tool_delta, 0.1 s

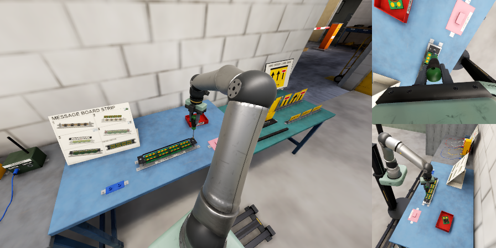R 47 489 596, -5 100 -4, 78 1 -62, 31. Base. Camera 714, 0 66 75, 100 0 0

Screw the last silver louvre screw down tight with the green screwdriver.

R499501505502500525491 B500500500
